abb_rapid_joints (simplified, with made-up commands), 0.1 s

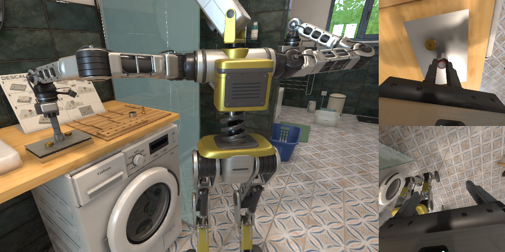R joints 148 88 -109 134 -60 116 -128, 241 -329 1130, 0 0 -100, 0 -100 0, 110. L joints 81 134 -94 79 98 -81 -116, 6 697 962, 0 0 -100, -87 -49 0, 21. Torso joints 431. Base. Camera -744 217 1257, 93 -5 -37, -6 -100 -2
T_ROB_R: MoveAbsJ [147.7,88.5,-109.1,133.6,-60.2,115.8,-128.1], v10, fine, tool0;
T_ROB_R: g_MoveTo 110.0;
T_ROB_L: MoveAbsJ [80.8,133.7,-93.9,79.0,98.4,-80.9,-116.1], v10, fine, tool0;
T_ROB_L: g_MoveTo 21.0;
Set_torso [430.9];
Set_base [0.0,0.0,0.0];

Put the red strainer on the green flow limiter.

T_ROB_L: g_MoveTo 36.0;
